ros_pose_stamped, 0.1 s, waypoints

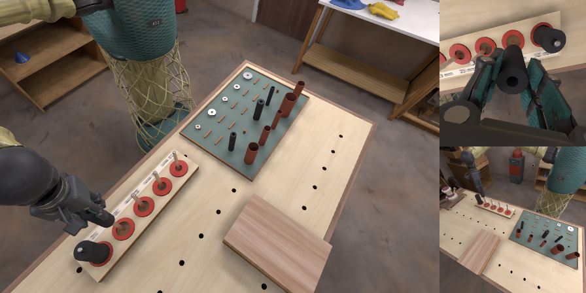R 790 -527 1157, 0 1 -100, -25 -97 -1, 35. Base. Camera 1072 -382 1697, -37 35 -86, 63 78 4
pose: {position: {x: 0.7897, y: -0.5272, z: 1.1569}, orientation: {x: -0.992, y: 0.127, z: 0.002, w: 0.005}}
gripper: {position: 0.0345}
base: {forward: 0.0000, left: 0.0000, turn_left: 0.000}

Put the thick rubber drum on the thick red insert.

pose: {position: {x: 0.7897, y: -0.5271, z: 1.1345}, orientation: {x: -0.992, y: 0.127, z: 0.002, w: 0.005}}
gripper: {position: 0.0259}
